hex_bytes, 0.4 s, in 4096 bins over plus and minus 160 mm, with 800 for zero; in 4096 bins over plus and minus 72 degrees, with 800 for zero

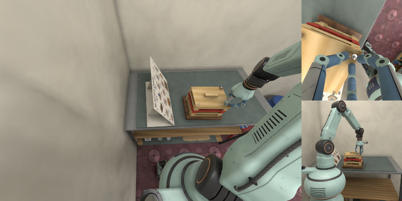R 467 540 334, 1 100 0, -11 0 -99, 22, tips 0 -15 146, 9 17 144, -20 12 146. Base. Camera 737, 0 84 54, 100 0 0

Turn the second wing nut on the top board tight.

808805783803802748DF88007A983286376782B800800800800800800
